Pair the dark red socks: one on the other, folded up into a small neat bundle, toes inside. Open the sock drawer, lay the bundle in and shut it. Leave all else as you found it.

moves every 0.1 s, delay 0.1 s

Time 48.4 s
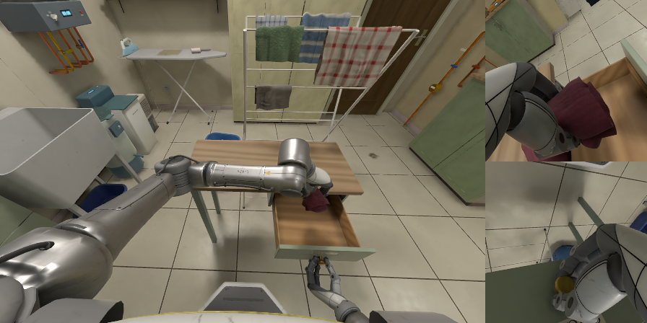C547 R571669283525518595435576503013t516533633i525564635m507560635r489556630e631601188 L564627321499600501401499489016t516467635i525434636m507434635r488438631e453596324

Rt500538483 L519509486
Rt500538483m500492496 L510507492500501499500
Rt500538483 L504503497
Rt499538483 L500500499
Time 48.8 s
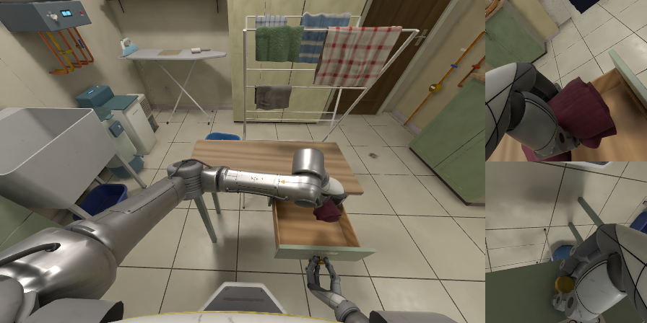C547 R570669283525518595435576503013t516533633i525564635m507560635r489556630e631601188 L570630318500600500400500492016t516467635i525434636m507434635r488438631e459597322

Rt499538482m499492496
Rt499538482
Rt499538483
Rt499538483 L498501499
Rt499538483 L499508499
Rt499538483 L499518499
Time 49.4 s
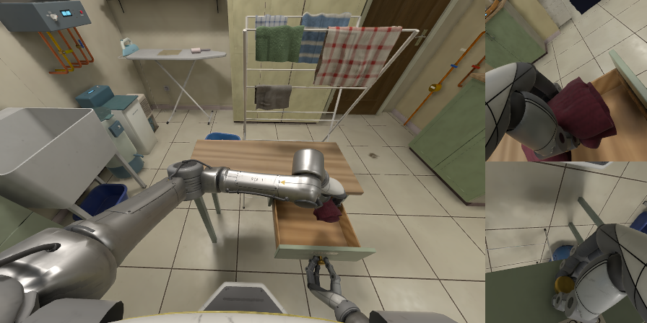C547 R571669283525518595435576503013t516533633i525564635m506560635r489556630e631601188 L570631318500600501400500492016t516467635i525434636m507434635r488438631e458598322

Rt499538483 L499531499
Rt499538483 L498541499
Rt499538483 L498546499
Rt498538483 L499547499
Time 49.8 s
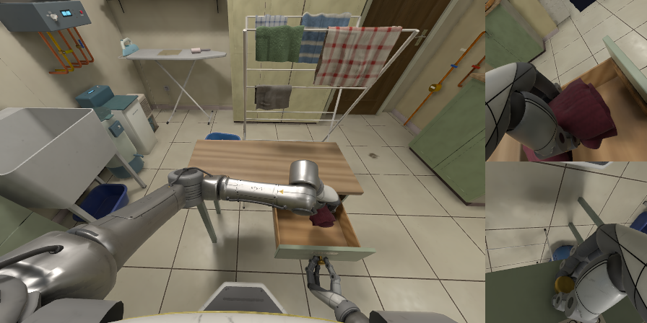C547 R571669283525518595435576503013t516533633i525564635m506560635r489556630e631601188 L570646318500600500400500492016t516467635i525434636m507434635r488438631e457606317

Rt498538483 L499547499e501517487
Rt498538483 L499544499
Rt498537483 L498537499
Rt498538483 L498528499
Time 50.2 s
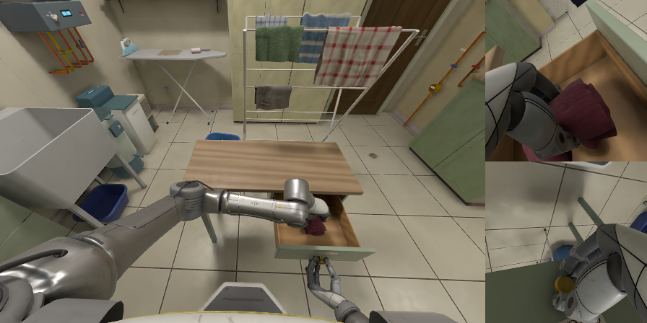C547 R571669283525518595435576503013t516533633i525564635m506560635r489556630e631601188 L570666318500600500400500492016t516467635i525434636m507434635r488438631e457614311

Rt498538483 L499519499
Rt498538483i497474487 L499512498
Rt498537483 L499508499
Rt497537483 L499504499
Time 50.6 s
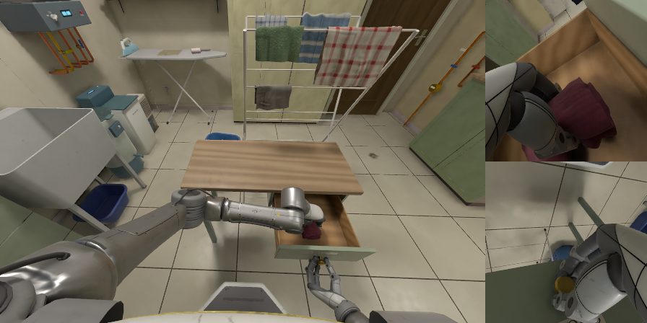C547 R571669283525518595435576503013t516533633i524564635m506560635r489556630e631601188 L570675318500600500400500492016t516467635i525434636m507434635r488438631e458616309

Rt497537483
Rt497538483
Rt497538483
Rt497538483
Rt497538483 Lt500499500i500499500
Rt497538483m500493497 L499497499t498508501i501490502m500490502r500489502
Rt496537483 L499496499t496526501i501472502m500475503r500472503
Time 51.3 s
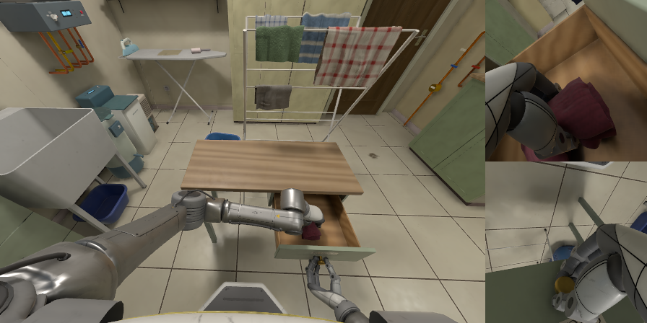C547 R571669283525518595435576503013t516532633i523564635m506560635r489556630e631601188 L570675318500600500400500492018t516467635i525433636m507434635r488438632e457616308

Rt496537483 L499495500t494536499i500462500m500462501r500459500
Rt496537483i498474487 L499495499t495530498i499470498m500473499
Rt496538483 L499493499m500482498r500484498
Rt496538483 L499490499m500493498r500492498
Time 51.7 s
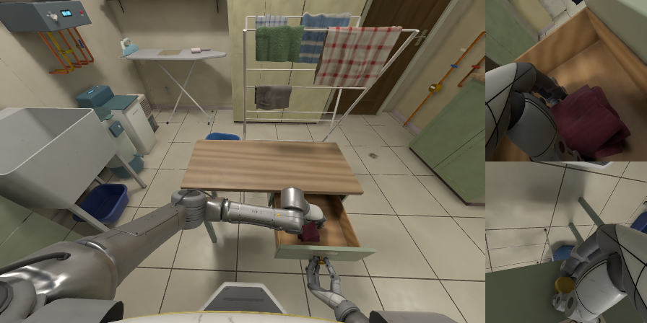C547 R571669283525518595435576503013t516532633i524564635m506560635r489556630e631601188 L570674318500600500400500492093t510504634i525393636m507397637r488397633e457616309

Rt496537483 L499482499
Rt496537483 L499472499
Rt495537483 L500461498
Rt495537483 L500454499
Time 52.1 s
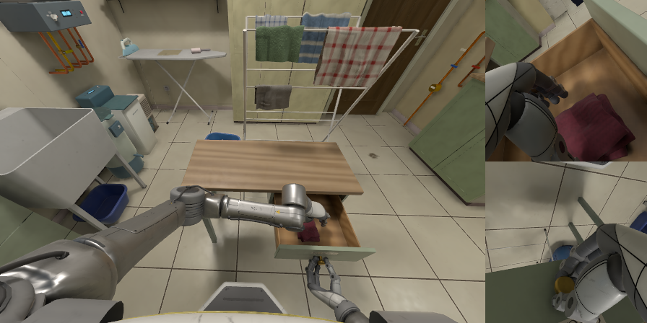C547 R571669283525518595435576503013t516532633i525564635m506560635r489556630e631601188 L570665318500600501400500492099t509507634i525391636m507391635r488391631e457612313

Rt495537483 L499450499
Rt495537483 L497449500
Rt495537483 L493452504
Rt495537483 L486456508
